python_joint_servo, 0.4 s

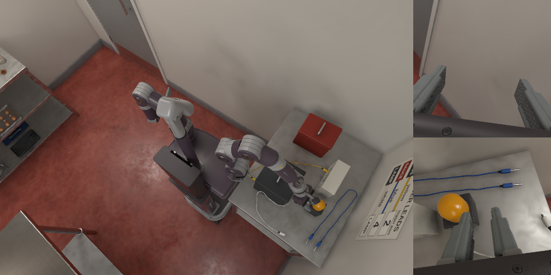R joints 76 -19 46 111 -61 14 -107, 108 -576 195, -6 -60 -80, -100 6 4, 26. L joints 102 1 50 127 -71 -75 -161, 204 489 179, 83 50 -25, 56 -78 28, 94. Torso joints 691. Base. Camera -250 -379 1451, 26 31 -91, 60 -79 -10
right.servo_j([1.331, -0.326, 0.799, 1.931, -1.061, 0.236, -1.876])
right.gripper.move(0.026)
left.servo_j([1.783, 0.015, 0.877, 2.215, -1.243, -1.302, -2.814])
left.gripper.move(0.094)
torso.move(0.691)
base.move(0.000, 0.000, 0.000)

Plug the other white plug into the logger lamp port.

right.servo_j([1.695, -0.125, 0.723, 2.008, -1.496, -0.026, -1.887])
right.gripper.move(0.031)
left.servo_j([1.783, 0.005, 0.911, 2.193, -1.244, -1.303, -2.815])
torso.move(0.694)
